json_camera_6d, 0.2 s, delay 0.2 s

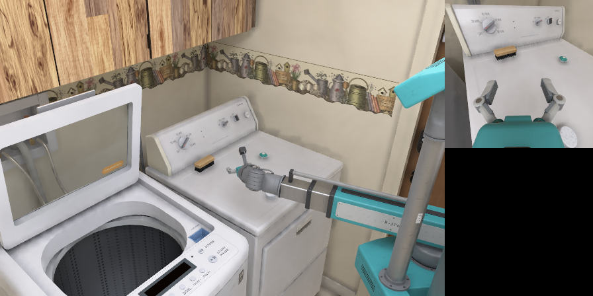R 59 74 1690, -32 -21 92, 92 -28 26, 69. Camera 1935, 1 -88 -48
{"arm": {"position": [0.059, 0.074, 1.690], "rotation": [-0.204, -0.936, -0.286, 0.925, -0.281, 0.258], "gripper": 0.069}}

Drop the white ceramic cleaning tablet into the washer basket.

{"arm": {"position": [0.143, 0.127, 1.700], "rotation": [-0.308, -0.951, -0.039, 0.888, -0.302, 0.346], "gripper": 0.069}}
